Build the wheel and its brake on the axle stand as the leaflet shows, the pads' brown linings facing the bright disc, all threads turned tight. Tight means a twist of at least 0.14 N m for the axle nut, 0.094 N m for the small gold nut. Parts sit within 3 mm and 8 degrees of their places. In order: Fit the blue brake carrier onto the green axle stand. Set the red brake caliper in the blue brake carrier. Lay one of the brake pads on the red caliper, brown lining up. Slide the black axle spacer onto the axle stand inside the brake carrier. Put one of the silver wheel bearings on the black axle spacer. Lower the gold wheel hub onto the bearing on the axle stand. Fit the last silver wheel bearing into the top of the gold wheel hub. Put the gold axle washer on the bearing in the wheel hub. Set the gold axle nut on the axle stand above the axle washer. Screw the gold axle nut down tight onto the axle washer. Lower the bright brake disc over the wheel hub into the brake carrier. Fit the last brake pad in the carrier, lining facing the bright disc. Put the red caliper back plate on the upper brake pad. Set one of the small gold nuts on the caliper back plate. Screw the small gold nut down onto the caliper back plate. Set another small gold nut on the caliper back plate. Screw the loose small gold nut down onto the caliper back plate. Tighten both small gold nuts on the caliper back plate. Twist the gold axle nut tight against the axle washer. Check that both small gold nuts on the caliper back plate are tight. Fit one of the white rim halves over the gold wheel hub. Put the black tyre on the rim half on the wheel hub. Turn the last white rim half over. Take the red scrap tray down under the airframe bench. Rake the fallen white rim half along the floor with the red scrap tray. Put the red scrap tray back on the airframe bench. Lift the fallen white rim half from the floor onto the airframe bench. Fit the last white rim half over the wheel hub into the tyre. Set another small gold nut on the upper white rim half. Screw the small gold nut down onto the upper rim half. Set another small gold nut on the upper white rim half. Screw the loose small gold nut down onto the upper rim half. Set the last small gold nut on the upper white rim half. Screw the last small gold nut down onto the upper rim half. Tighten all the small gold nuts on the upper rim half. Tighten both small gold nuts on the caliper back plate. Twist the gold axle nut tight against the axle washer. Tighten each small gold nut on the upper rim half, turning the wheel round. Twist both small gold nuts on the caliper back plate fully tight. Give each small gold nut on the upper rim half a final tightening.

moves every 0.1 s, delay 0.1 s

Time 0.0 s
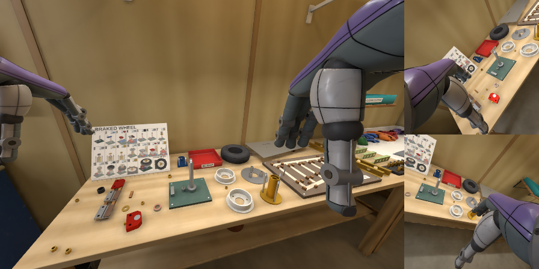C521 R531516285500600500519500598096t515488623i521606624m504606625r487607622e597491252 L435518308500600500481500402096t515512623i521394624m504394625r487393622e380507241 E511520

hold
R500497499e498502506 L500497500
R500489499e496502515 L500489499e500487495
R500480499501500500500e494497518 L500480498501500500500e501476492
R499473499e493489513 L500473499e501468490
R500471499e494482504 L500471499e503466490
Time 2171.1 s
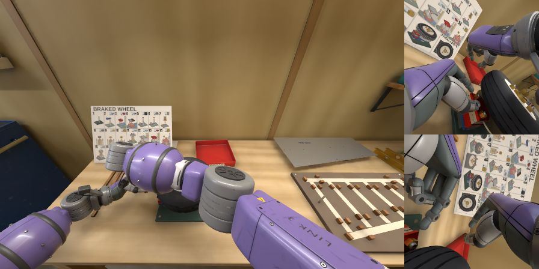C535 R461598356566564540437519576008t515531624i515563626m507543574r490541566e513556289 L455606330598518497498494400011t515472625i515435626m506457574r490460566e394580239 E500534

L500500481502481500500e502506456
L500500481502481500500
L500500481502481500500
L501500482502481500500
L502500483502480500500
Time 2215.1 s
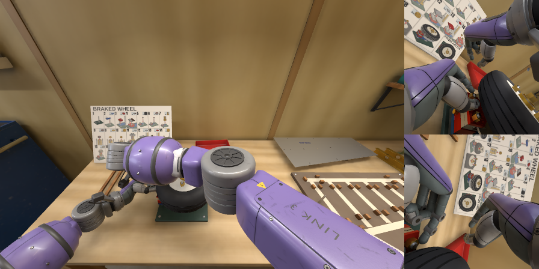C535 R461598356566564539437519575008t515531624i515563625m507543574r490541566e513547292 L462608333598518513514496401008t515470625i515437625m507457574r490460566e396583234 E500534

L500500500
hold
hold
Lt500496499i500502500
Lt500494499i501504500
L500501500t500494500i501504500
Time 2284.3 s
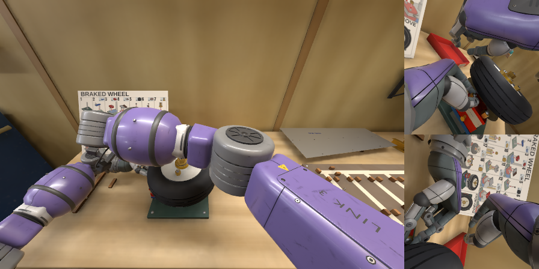C535 R461572349566564539437519575008t515531624i515563625m507543574r490541566e517536293 L463586327577517439438499422001t515465624i516442626m506456565r490458558e404575264 E500534

L501499502500512500500m500499498
L501499501500512500500
L501500501501512500500t501485495i503516494r499499499
L501500501501511500500
L501500501500507500500t501486495i503515495
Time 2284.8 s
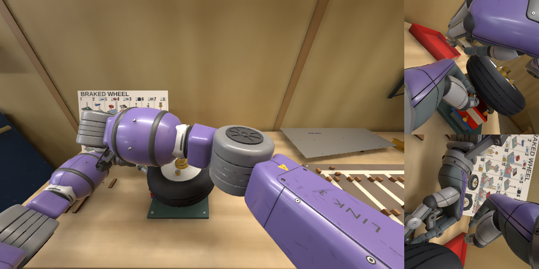C535 R461572349566564539437519575008t515531624i515563625m507543574r490541566e517536293 L463586328563517424423500436002t516465624i516442626m506455563r490457556e413571276 E500534

hold
Li502514495
hold
Lt500488496i501512496
Lt500496499i501504499
L499499499500501500500t500501500i501499500
Lt500501500i501499500
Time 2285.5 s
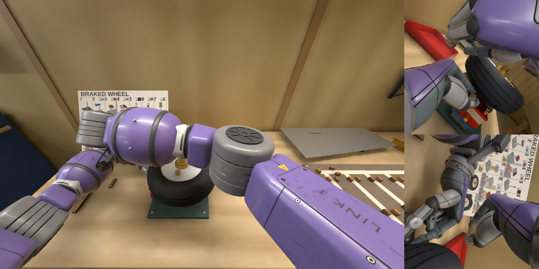C535 R461572349566564539437519575008t515531624i515563625m507543574r490541566e517536293 L463586328560517421420499439003t516466625i516442626m506455563r489457556e416569279 E500534

Lt500502500i500499500
Lt500503500i500499500
Lt500505500i499495499m500500502r500501502
Lt500503500m500499504r500501505
Li498496499m500501505
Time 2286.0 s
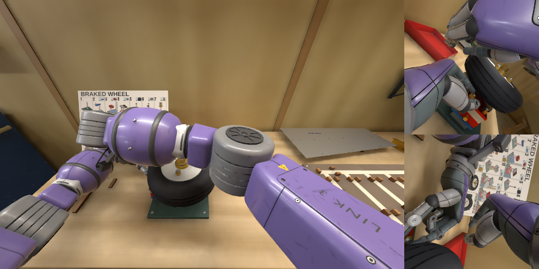C535 R461572349566564539437519575008t515531624i515563625m507543574r490541566e517536293 L463586327559517421420499440010t516471625i516437626m506455564r489457557e416569280 E500534

Li499499500m500502507r501501505
Lt499500500r501501505
Li500501500m500499503r500501504
L500500500500499500500m500500502r500501503
L500500500500496500500m500500502
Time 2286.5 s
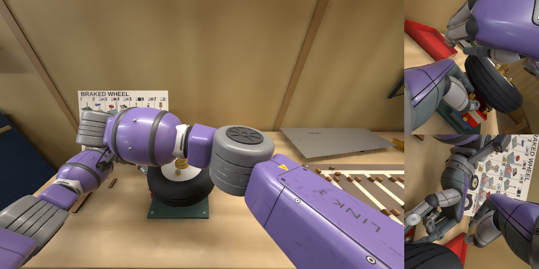C535 R461572349566564539437519575008t515531624i515563625m507543574r490541566e517536293 L463586327559517421420499440011t515471625i515435625m507456571r490459565e416569280 E500534

L499500499500492500500
L497500498500484500500m500500502
L496500497500477500500
L496500495500471500500t500499500e460511443
L496500494500467500500
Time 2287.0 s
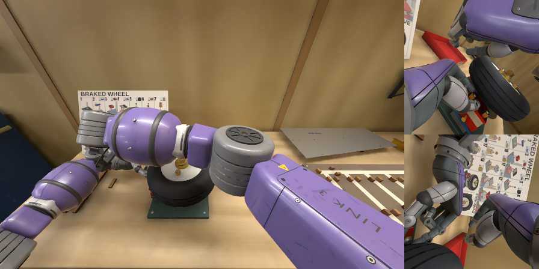C535 R461572349566564539437519575008t515531624i515563625m507543574r490541566e517536293 L463586327577518439438499421011t515471625i515435625m507456574r490460566e407574268 E500534

L497500493499464500500
L498500493499464499500
L499500494500468499500
L499500495501473500500
L500500497500480500500
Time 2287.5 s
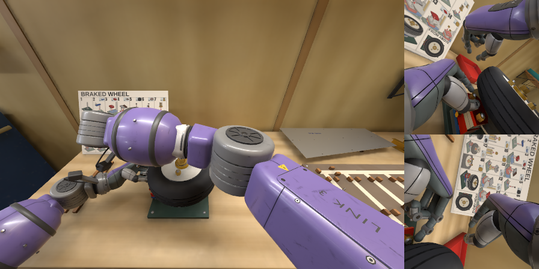C535 R461572349566564539437519575008t515531624i515563625m507543574r490541566e517536293 L462586326598518492492499400010t515470625i515435625m507456574r490460566e391575237 E500534

L500501498500487499500
L500501500500493499500
hold
L500500500
hold
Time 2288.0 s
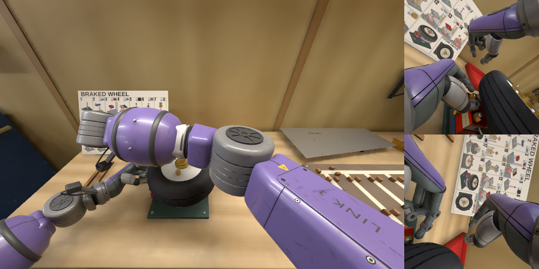C535 R461572349566564539437519575008t515531624i515563625m507543574r490541566e517536293 L462586326598517509510499400010t515470625i515435625m507456574r490460566e388572230 E500534

L499500500t500501500
L493499500
L487498499
L484497498
L485497497e496494493
L490498492500497500500
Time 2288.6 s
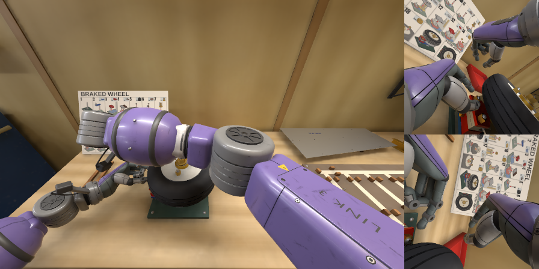C535 R461572349566564539437519575008t515531624i515563625m507543574r490541566e517536293 L457585326598517509509499400011t515471625i515435625m507456574r490460566e387572228 E500534

L495499487500494500500
L498499484500493500500
L498498484501493500500
L498499484501493500500
L499499484500493500500
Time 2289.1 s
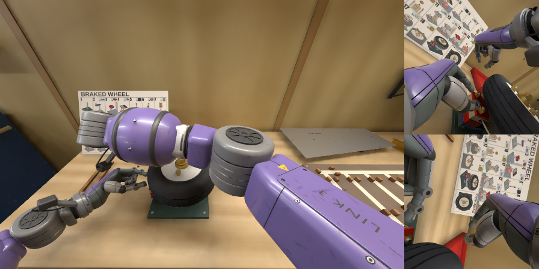C535 R461573349566564539437519575008t515531624i515563625m507543574r490541566e517536293 L454585319597517520520500402011t515471625i515435625m507456574r490460566e385568219 E500534

L499499484500493500500
L499499485500493500500
L503500490500492500500
L507501497501492500500
L509502500501491499500
